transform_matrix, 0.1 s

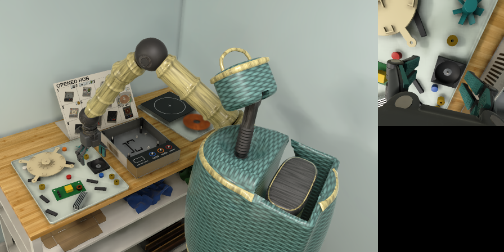R 771 -80 66, -1 0 -100, -33 -95 0, 98. Base. Camera -215 926 1233, 37 -74 -57, -86 -50 10
matrix: 0.945 -0.326 -0.006 0.771 -0.326 -0.946 -0.002 -0.080 -0.005 0.003 -1.000 0.066; gripper: 0.098
base: 0.000 0.000 0.000

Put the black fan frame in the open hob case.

matrix: 0.972 -0.233 -0.006 0.769 -0.233 -0.972 -0.002 -0.081 -0.005 0.003 -1.000 0.066; gripper: 0.089
